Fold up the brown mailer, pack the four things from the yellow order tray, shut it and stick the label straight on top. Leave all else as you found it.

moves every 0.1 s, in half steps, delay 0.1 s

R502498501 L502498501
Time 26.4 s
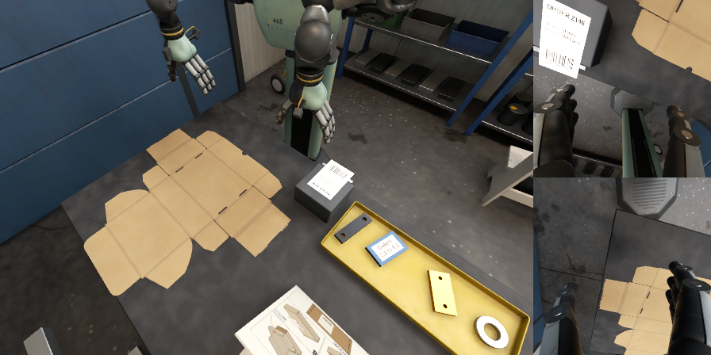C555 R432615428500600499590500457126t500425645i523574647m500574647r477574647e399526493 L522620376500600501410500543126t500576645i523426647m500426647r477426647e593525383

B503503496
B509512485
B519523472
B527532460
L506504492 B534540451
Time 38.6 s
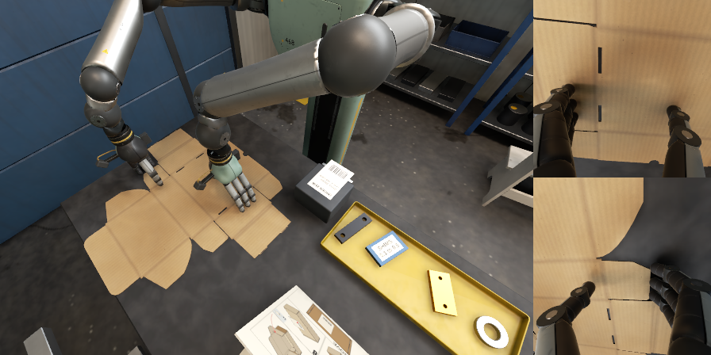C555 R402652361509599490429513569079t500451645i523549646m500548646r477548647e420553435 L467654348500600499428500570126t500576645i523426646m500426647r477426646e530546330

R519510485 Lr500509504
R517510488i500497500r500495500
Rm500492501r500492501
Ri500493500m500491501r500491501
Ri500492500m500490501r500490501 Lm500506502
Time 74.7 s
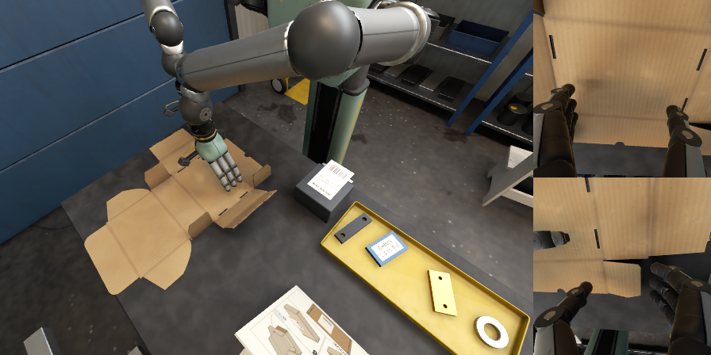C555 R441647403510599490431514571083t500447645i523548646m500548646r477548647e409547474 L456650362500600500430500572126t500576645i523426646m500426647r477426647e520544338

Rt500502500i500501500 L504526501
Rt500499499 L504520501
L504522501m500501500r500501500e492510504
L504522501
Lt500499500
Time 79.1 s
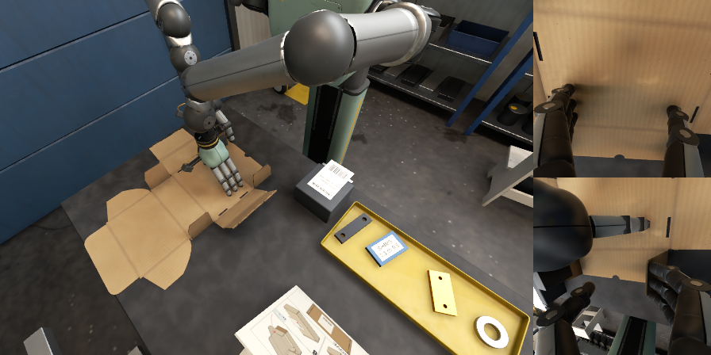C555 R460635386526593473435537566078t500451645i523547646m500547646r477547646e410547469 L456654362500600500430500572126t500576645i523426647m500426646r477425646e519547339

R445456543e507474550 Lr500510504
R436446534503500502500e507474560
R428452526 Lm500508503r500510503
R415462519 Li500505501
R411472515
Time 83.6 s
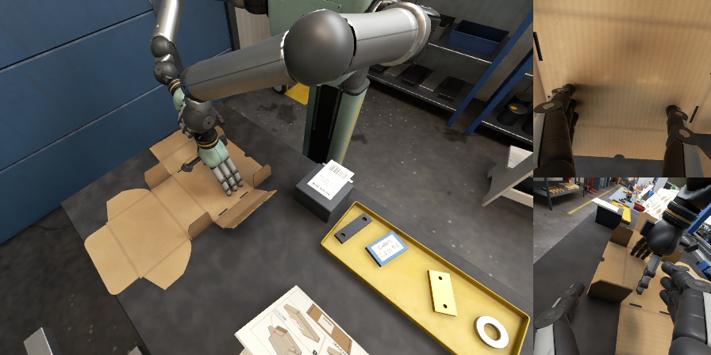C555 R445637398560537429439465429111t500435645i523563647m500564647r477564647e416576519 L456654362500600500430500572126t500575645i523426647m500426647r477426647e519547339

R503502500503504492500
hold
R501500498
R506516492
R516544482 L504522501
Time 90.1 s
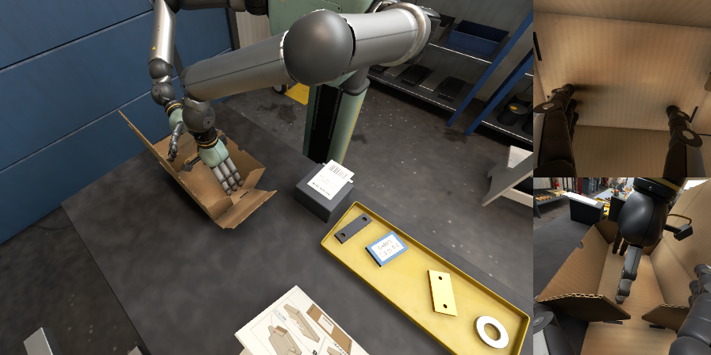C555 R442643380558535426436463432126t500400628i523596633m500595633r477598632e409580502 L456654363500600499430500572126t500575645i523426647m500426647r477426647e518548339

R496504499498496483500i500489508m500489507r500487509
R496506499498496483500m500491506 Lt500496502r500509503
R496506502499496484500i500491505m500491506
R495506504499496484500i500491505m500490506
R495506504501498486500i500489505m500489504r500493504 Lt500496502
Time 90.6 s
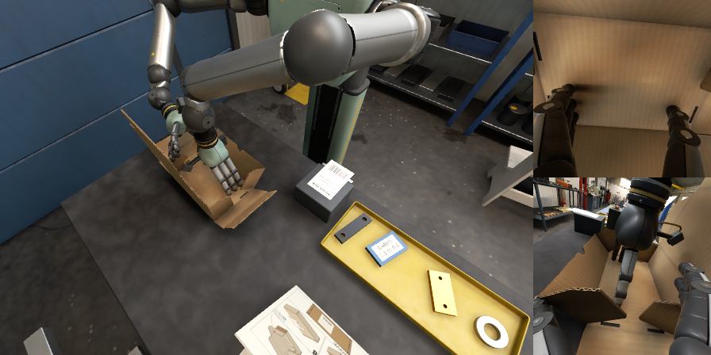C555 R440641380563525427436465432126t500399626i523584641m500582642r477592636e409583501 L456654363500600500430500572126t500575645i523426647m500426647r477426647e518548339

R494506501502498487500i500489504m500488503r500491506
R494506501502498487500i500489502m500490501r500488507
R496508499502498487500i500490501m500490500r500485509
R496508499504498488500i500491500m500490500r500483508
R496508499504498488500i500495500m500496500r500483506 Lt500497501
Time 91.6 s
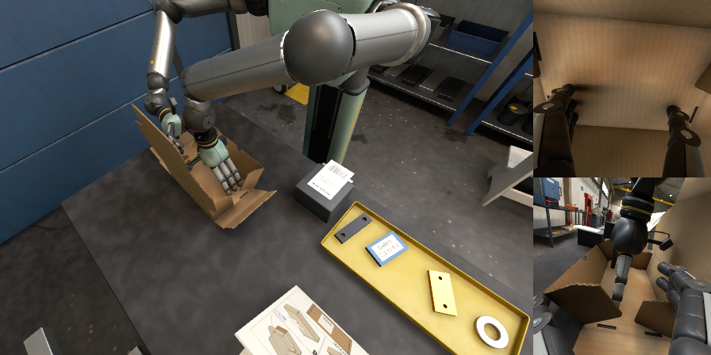C555 R438639380569512429435468431126t500398625i523558647m500557647r477573645e409587499 L456654363500600500430500572126t500576645i523426647m500426646r477426646e518548339

R496510499504498488500r500496502
R496510499506498489500t500505504i500497501m500497501r500495503
R497510500507498490500t500509507i500493501m500493501r500492504
R497510498507500490500t500509507 Lr500508503
R498510496509500492500i500496500m500496500 Lr500508504
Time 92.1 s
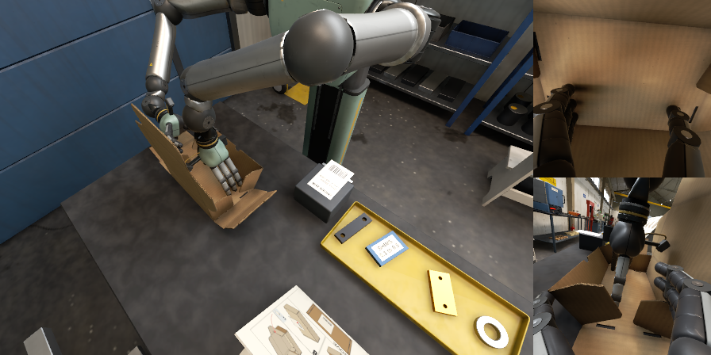C555 R436638380571508430435470430126t500402629i523553647m500553648r477569646e409588497 L456654363500600500430500572126t500575645i523426646m500426646r477426646e518548339

R500512497509500492500t500507505i500497500m500497500r500491502 Li500501501
R500512497509502492500t500524515i500482499m500482499r500476500
R501512496t500524515r500475500 Lr500509503
R501514496510502493500t500525513i500484498m500484498r500476499
Rt500522510i500488498m500488498r500478499 Lm500503502
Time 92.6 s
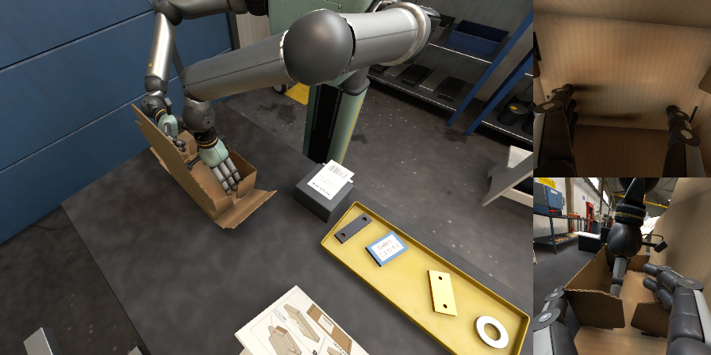C555 R436637379571508430434472430105t500415639i523538647m500538647r477558647e409588497 L456654363500600500430500572126t500575645i523426647m500426646r477426647e518548339

R503514500510502490500t500514507i500492499m500492499r500481500 Lt500498501
Rt500508504i500496500m500496500
R504516498512502491500t500504502i500500501m500500501r500485501
Rt500501501r500486501
Ri500502501m500502501r500487501
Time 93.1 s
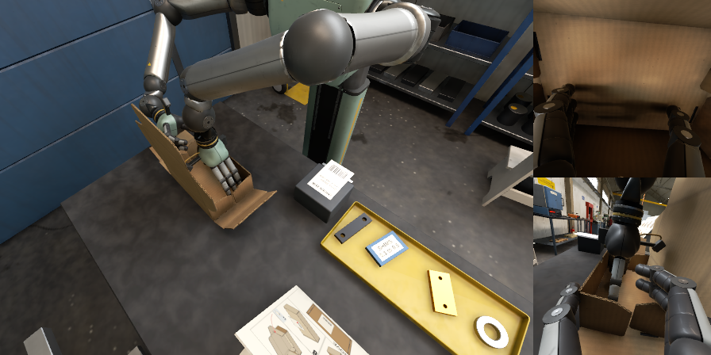C555 R435637379571509430434474430082t500427646i523528646m500528646r477552646e409588496 L456654363500600499430500572126t500576645i523426647m500426647r477426647e518548339

Rt500501500
Rt500501500r500488501
Rt500501500i500501500m500501500 Lm500502500
hold
Rt500501501i500501500m500501500 L504520501i500502500r500506502
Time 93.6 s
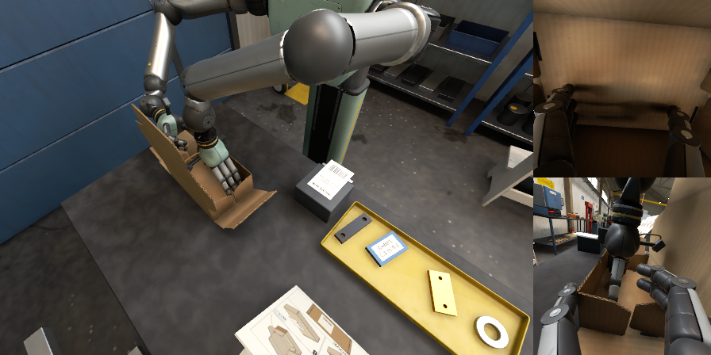C555 R435637379570509430433474430087t500424645i523529647m500529647r477552646e409588497 L456654363500600499430500572126t500576645i523426647m500426647r477426647e518548339

L504490501t500495500i500505500m500505500r500506500
Ri500501500 L504450501t500492500i500508500m500508500r500508500
L503416500t500490500i500509500m500509500r500508499
Rr500489500 L504402501t500490499i500509499m500509499r500508499
Rm500501500 L514410495500500503500t500492500i500510500m500510500r500509500
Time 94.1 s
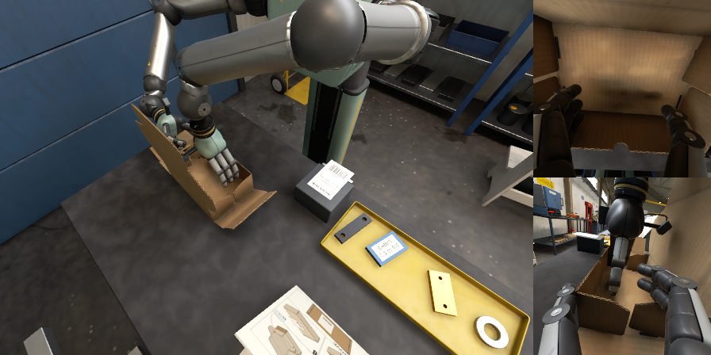C555 R435637379570509429433474430090t500422644i523530647m500530647r477551646e409588497 L456642363500600500430500572112t500566645i523436647m500436647r477437647e521542339

Rt500503501 L522420487502500507500t500493500i500510500m500510500r500510500
R504518501509500492500 L541436476506502512500t500493500i500511500m500511500r500511500
L561452463507502518500t500493500i500511500m500511500r500511500
Rr500489501 L567466448505500516500t500493499i500511500m500511500r500511500
L564474436502500514500t500492499i500511500m500511500r500511500
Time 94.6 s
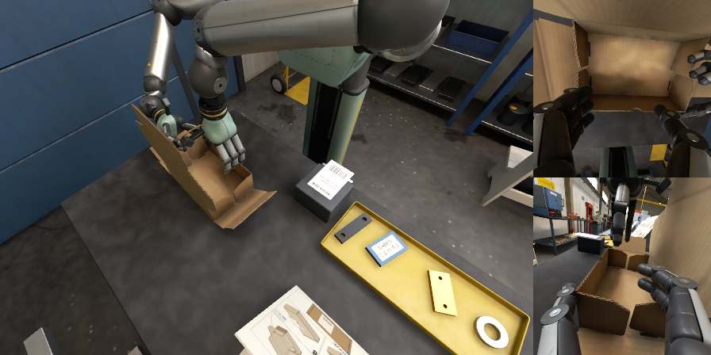C555 R435637379571508430434474430090t500423644i523530647m500531647r477551646e409588497 L466624357489599503431490572086t500556646i523452647m500452647r477452647e539531331

L554482428499500512500t500492500i500505500m500505500r500505500e589496469
L548488424495498506500t500491500i500505500m500505500r500505500
L548488421495498504500t500490500
L546488419495498504500t500499500i500502500m500502500r500502500
L547488418494498505500t500487499i500509499m500509499r500509499
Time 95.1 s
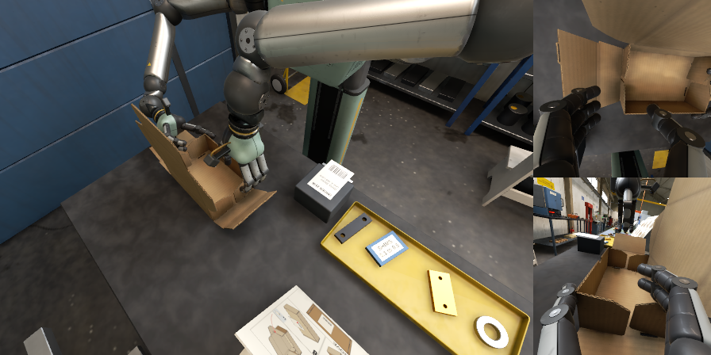C555 R435637379571508430433474430090t500423644i523530647m500531647r477552646e409588497 L479620338481598501432486572067t500545645i523461647m500461647r477461647e564531322

L548490421495498506500t500498500i500501500m500501500r500501500
L545496421495498506500t500496500
L542506421494498508500e558518494
L538522423494498511500e559526492
L532538429496498512500
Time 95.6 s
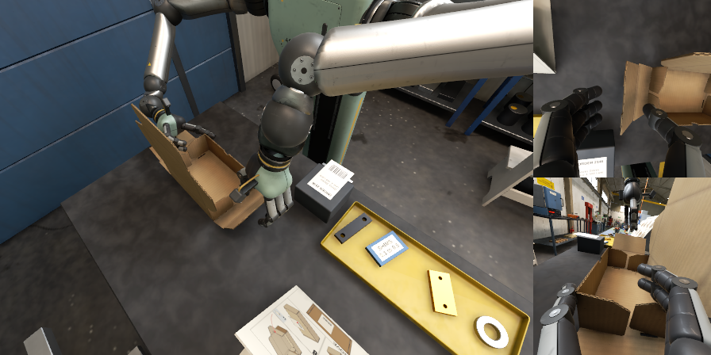C555 R435637379571508430433474430090t500423644i523530647m500531647r477552646e409588497 L492618314473596495432484571059t500539645i523463647m500463647r477463647e583535319

L527554435496496515500
L518566446497496518500
L505574466498496519500
L499584482500496520500e533566490
L496558492e519552492
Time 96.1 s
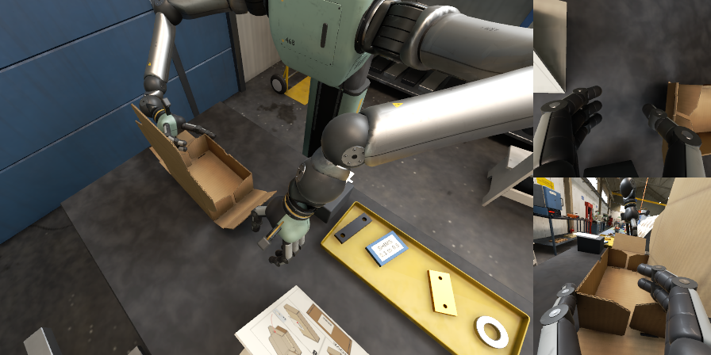C555 R435637379570508430433474430090t500423644i523530647m500531647r477552646e409588497 L496635299459591493433475570059t500539645i523463647m500463647r477463647e596548315

L498524499
L498500503500500503500
hold
hold
L490502513498498509500
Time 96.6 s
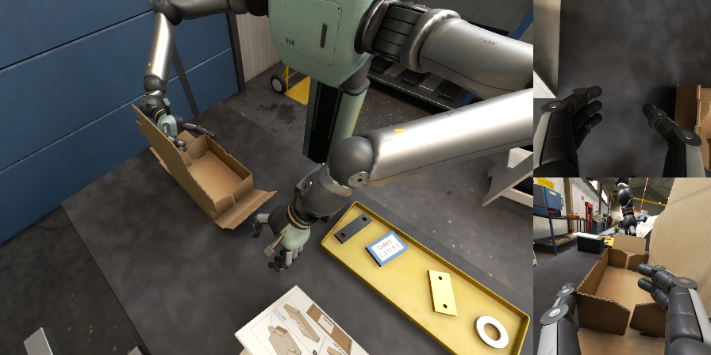C555 R435637379570508430433474430090t500423644i523530647m500531647r477552646e409588497 L495641299455589493433472569059t500539645i523463647m500463647r477463647e599555315

L479500527497494518500
L469482537495492524500
L463460542495492526500
L455454549495492526500
L453458552495492524500
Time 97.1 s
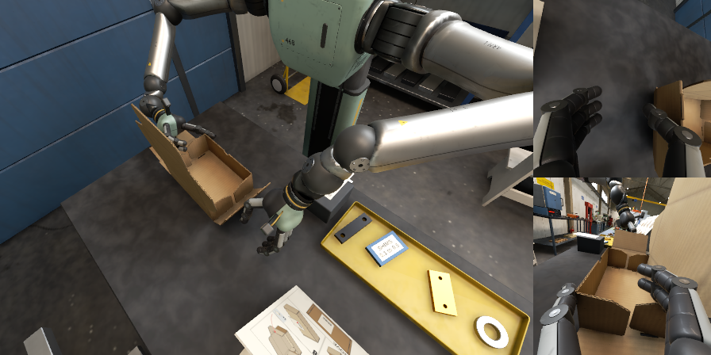C555 R435637379570508430433474430090t500423644i523530647m500531647r477552646e409588497 L489636306442580487435463567059t500539645i523463647m500463647r477463647e603558315

L446464557495490524500e475494493
L443472562493490522500e457490490
L444482560491492518500
L448494556491492516500
L452508546493494512500
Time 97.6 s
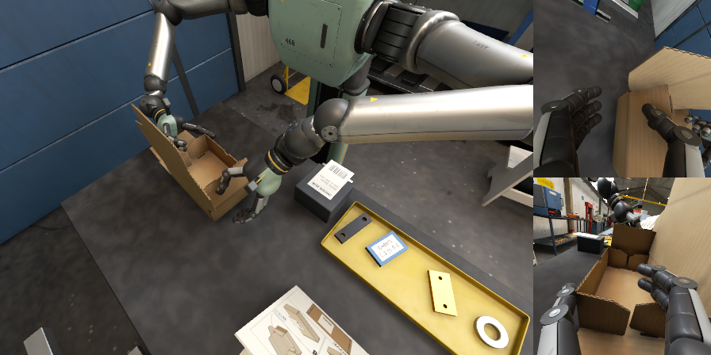C555 R435637379570508430433474430090t500423644i523530647m500531647r477552646e409588497 L473627323428565476438454564057t500538645i523463647m500463647r477463647e594557313

L459520537494496508500t500502500
L466528532
L471534525t500503500
L477536517499500502500t500504500e457516497
L484536511497498500500
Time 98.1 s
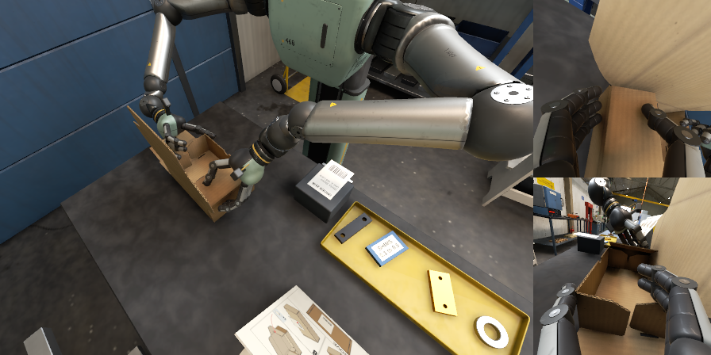C555 R435637379571508430433474430090t500423644i523530647m500531647r477552646e409588497 L463634332425560472439453563057t500538645i523463647m500463647r477462647e577560311

L492534504495498496500t500503500
L496530499492500494500r500503500
L497520498r500504500
Lr500504500
L501502498500500497500t500499501
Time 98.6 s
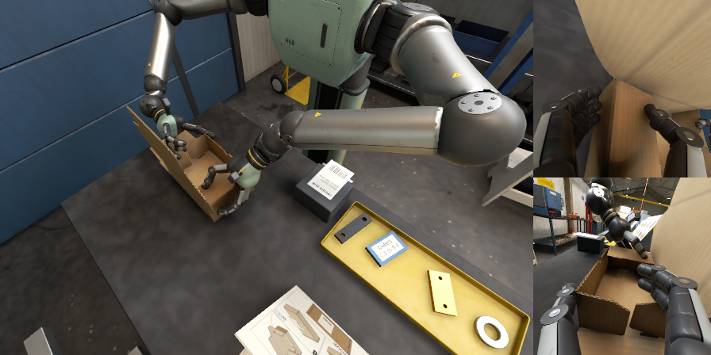C555 R435637379571508430433474430090t500423644i523530647m500531647r477552646e409588497 L461640333426560469437457565061t500541645i523463647m500463647r477460647e570563311

Lr500504500
Lr500504500
Lt500498500
L500504497498500499500r500505499
L497510498492500491500t500498500
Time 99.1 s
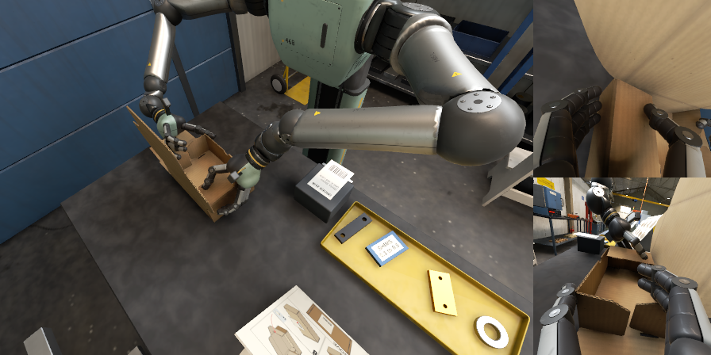C555 R435637379571508430433474430090t500423644i523530647m500531647r477552646e409588497 L461640333427561468437458565060t500541645i523463647m500463647r477461647e570562311

L493516500485500484500t500498500r500505499
L493518500483500482500r500504500
L497516500483498482500t500498500
L501514498485498484500
L500512497485500486500
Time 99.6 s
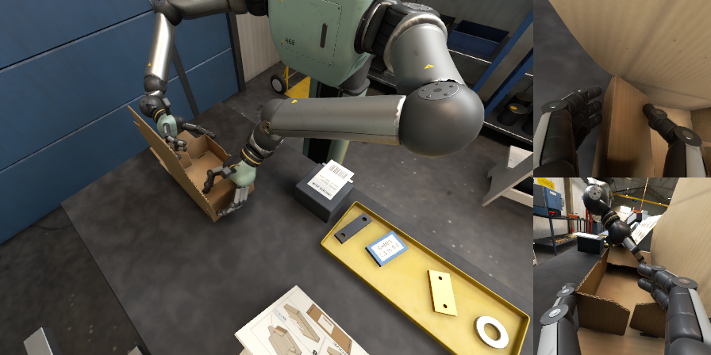C555 R435637379571508430433474430090t500423644i523530647m500531647r477552646e409588497 L460644333435565460433476570059t500539645i523463647m500463647r477464646e557560314

L502512497485500486500
L504510495486498485500r500501501
L504508495488498486500r500498501
L504506495488500489500r500497500
L505504494492500491500
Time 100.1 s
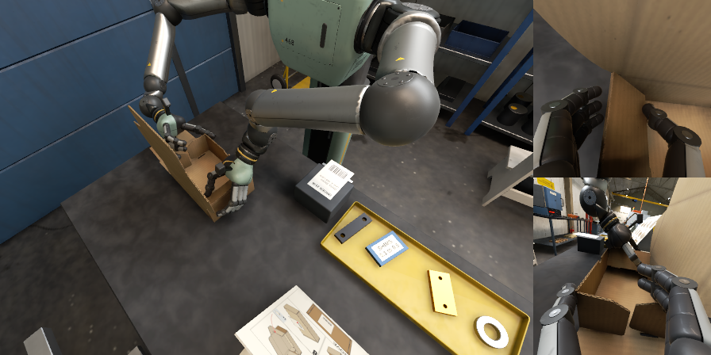C555 R435637379571508430433474430090t500423644i523530647m500531647r477552646e409588497 L460646333443567452431492572058t500539645i523463647m500463647r477465647e545559318

L505502494493500492500
L504502495494500495500r500499500
L506502495495498496500
L510502490
L511500488
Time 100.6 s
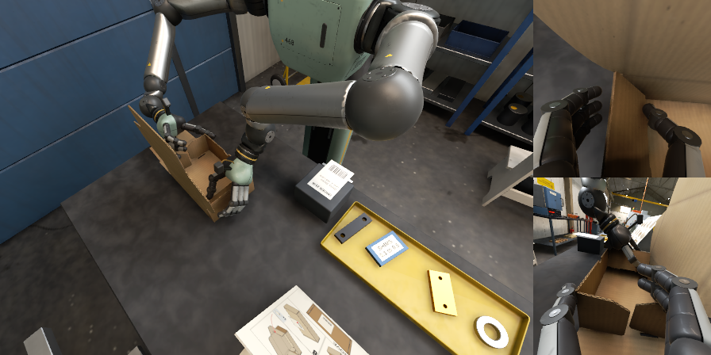C555 R435637379571508430433474430090t500423644i523530647m500531647r477552646e409588497 L461647332446567448430499572059t500539645i523463647m500463647r477463647e541558320

L510498490
Lt500498499
hold
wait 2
Lt500497500
L499500502503502502500t500496500
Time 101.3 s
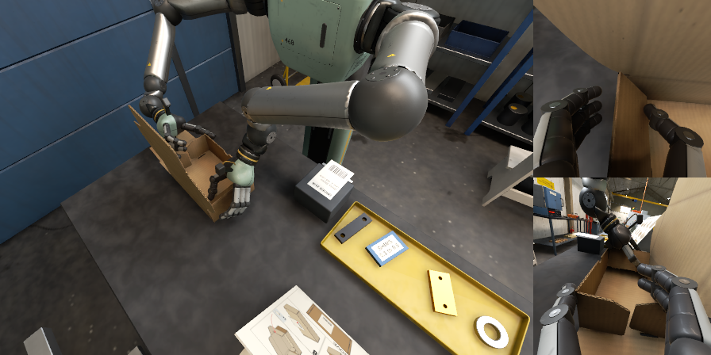C555 R435637379571508430433474430090t500423644i523530647m500531647r477552646e409588497 L462647330447567448430500571060t500541645i523463647m500463647r477463647e542558320

L482498517508502509500e504502498
L475498526514502515500e505504496
L486496515515500516500e531510486
L504496498518500516500e562510474
L522500481517500518500
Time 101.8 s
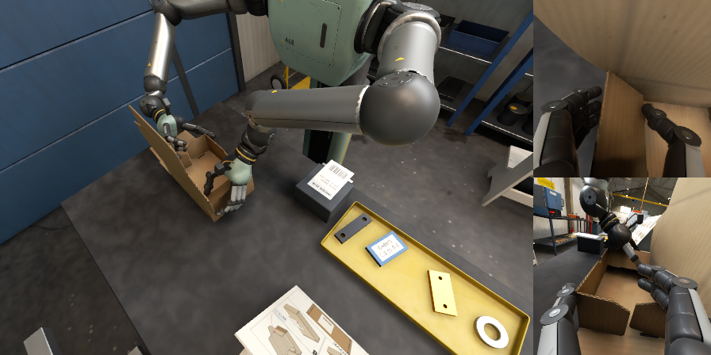C555 R435637379571508430433474430090t500423644i523530647m500531647r477552646e409588497 L459646334441567454431488571057t500538645i523463647m500463647r477463647e545559318

L528502473514500515500
L521502479t500499500
L510504490500500500500t500499500
L502506497492500494500
L501506498485502486500
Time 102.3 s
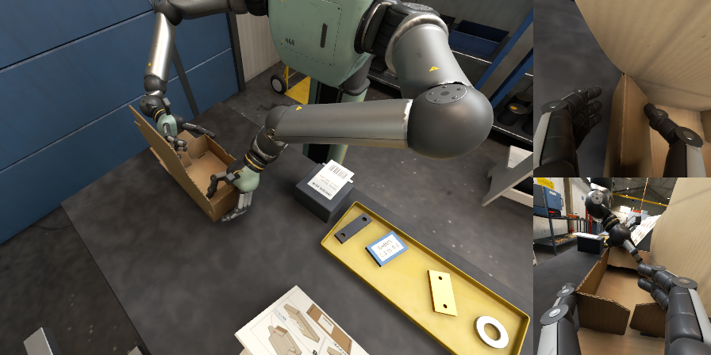C555 R435637379570508430433474430090t500423644i523530647m500531647r477552646e409588497 L462646330436565460432476569060t500541645i523463647m500463647r477462647e560561313

L501506498482502484500t500496500
L500508500482500484500
L500506500482498484500t500496500
L501504498484498485500
L501504498489498492500
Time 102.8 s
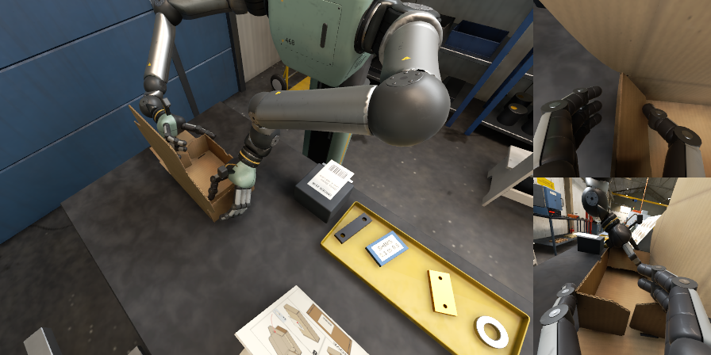C555 R435637379571508430433474430090t500423644i523530647m500531647r477552646e409588497 L462647330445567451431496572058t500539645i523463647m500463647r477462647e547558317

hold
hold
Lt500499500
hold
hold
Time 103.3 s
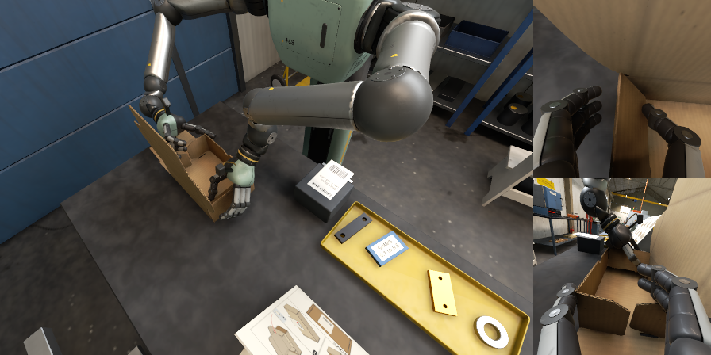C555 R435637379571508430433474430090t500423644i523530647m500531647r477552646e409588497 L462647330447567449430499572057t500538645i523463647m500463647r477462647e543558319

hold
Lt500499500
Lt500501500
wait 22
Lt500499501
hold
hold
Lt500499500
hold
hold
hold
hold
hold
Lt500499499
hold
hold
hold
hold
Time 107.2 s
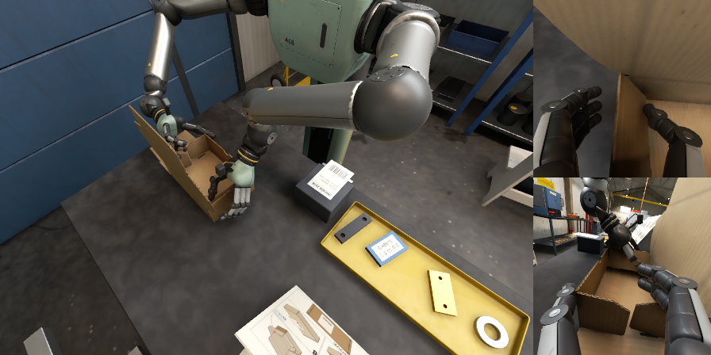C555 R435637379571508430433474430090t500423644i523530647m500531647r477552646e409588497 L462647330447567449430499571059t500539645i523463647m500463647r477462647e543558319

hold
hold
hold
hold
Lt500498500
hold
hold
hold
Lt500498501
hold
hold
hold
hold
hold
hold
Lt500499499
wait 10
Lt500498500
hold
hold
hold
hold
hold
hold
hold
hold
hold
Lt500498501
hold
Lt500500501i500498500m500498500r500499500
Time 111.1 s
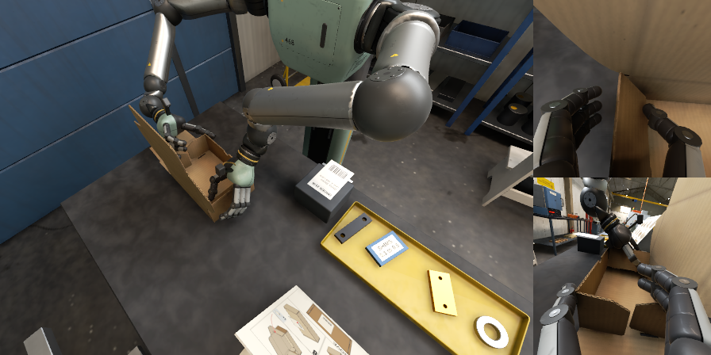C555 R435637379571508430433474430090t500423644i523530647m500531647r477552646e409588497 L462647330447567449430499571059t500539645i523463647m500463647r477462647e543558319

L502498497t500503500i500496500m500496500r500497500
L504494495
Lt500503500m500498500
L502498497
Lt500501500
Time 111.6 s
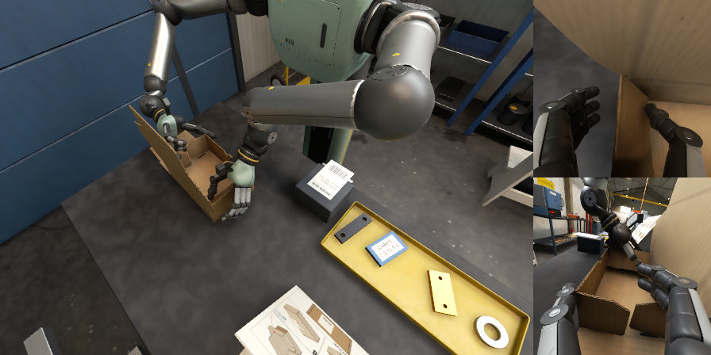C555 R435637379571508430433474430090t500423644i523530647m500531647r477552646e409588497 L463646330447567448430499571065t500543645i523459647m500459647r477460647e543557319

Lt500501499
hold
Lt500500499
hold
L503500500t500499500
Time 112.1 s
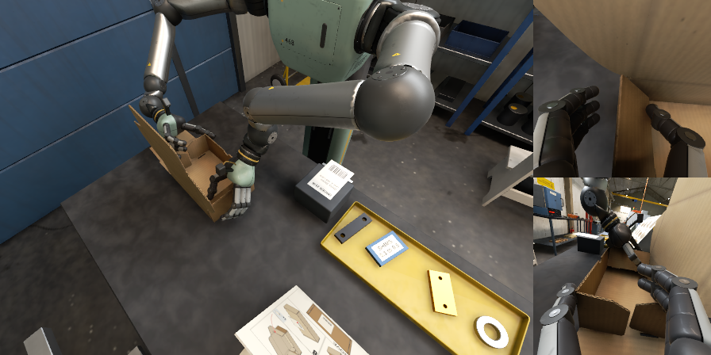C555 R435637379571508430433474430090t500423644i523530647m500531647r477552646e409588497 L463646330447567448430500571067t500544645i523459647m500459647r477460647e543557319

hold
Lt500498500
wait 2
L501500498500502500500t500499500i500503500m500503500r500503500
Li500505500m500505500r500505500
L504498498t500500501m500505500r500505500
Li500505500m500505500r500505500
Li500505500m500505500r500505500
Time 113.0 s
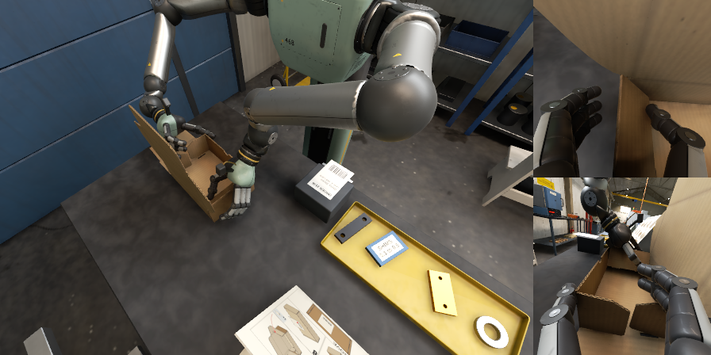C555 R435637379571508430433474430090t500423644i523530647m500531647r477552646e409588497 L463646330446567449431500572063t500544645i523463647m500463647r477463647e544557319

Lt500500499i500505500m500505500r500505500
Lt500500499i500505500m500505500r500505500
Li500505500m500505500r500505500
Li500506500m500505500r500505500
Li500506500m500505500r500505500
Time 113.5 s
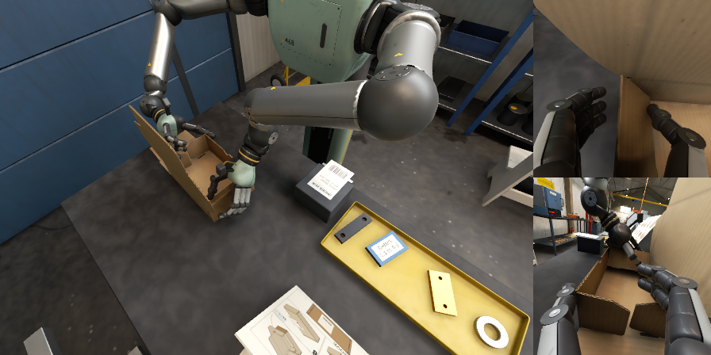C555 R435637379571508430433474430090t500423644i523530647m500531647r477552646e409588497 L463646330446567449431500572057t500545645i523470647m500470647r477470647e544557319

Li500506500m500505500r500505500
Li500506500m500505500r500505500
Li500506500m500505500r500505500
Li500506500m500505500r500505500
Li500506500m500505500r500505500
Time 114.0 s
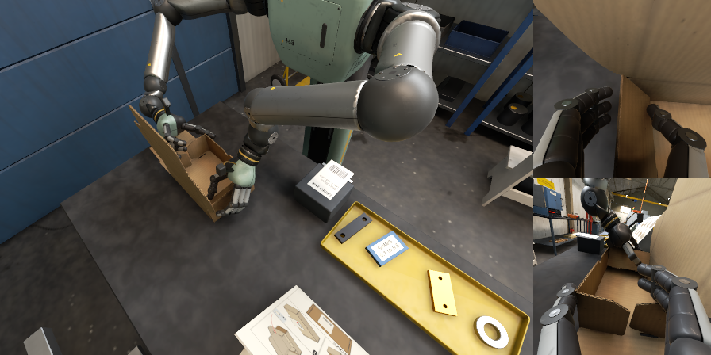C555 R435637379571508430433474430090t500423644i523530647m500531647r477552646e409588497 L463646330446567449431500572051t500545644i523478647m500477647r477477647e544557319

Li500506500m500505500r500505500
Li500506500m500505500r500505500
Li500506500m500505500r500505500
Li500506500m500505500r500505500
Li500506500m500505500r500506500
